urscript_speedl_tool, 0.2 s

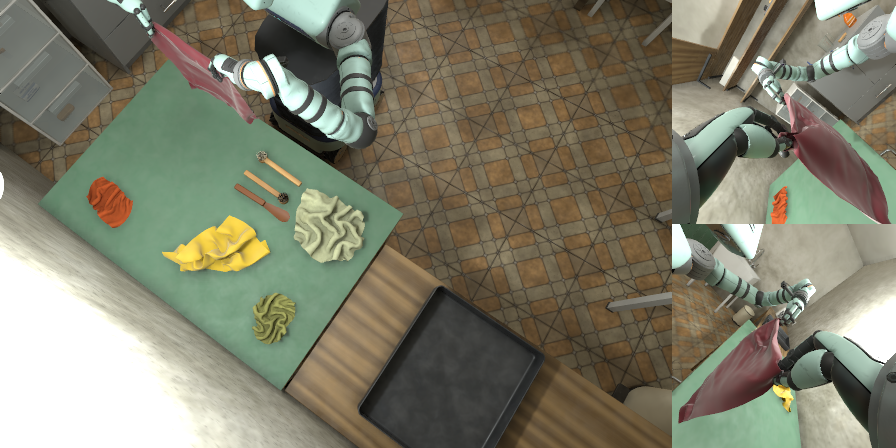R -473 946 739, 23 92 -32, 71 -38 -60, 0, tips 9 35 105, 18 37 104, 5 44 106. L -284 947 607, -37 92 13, 79 38 -48, 0, tips 16 -49 101, 19 -60 105, 4 -41 102. Base. Camera 1245, -1 97 25, 100 1 0

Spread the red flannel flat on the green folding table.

speedl(in_tool([0.066, 0.025, -0.088, -0.11, -0.04, 0.01]), a=5) # right
rq_move(255) # right
set_thumb([0.000, 0.000, 0.000]) # right
set_index([0.000, 0.000, 0.000]) # right
set_middle([0.000, 0.000, 0.000]) # right
speedl(in_tool([0.067, -0.025, -0.087, 0.11, -0.05, -0.02]), a=5) # left
rq_move(255) # left
set_thumb([0.000, 0.000, 0.000]) # left
set_index([0.000, 0.000, 0.000]) # left
set_middle([0.000, 0.000, 0.000]) # left
set_base([0.000, 0.000, 0.00])
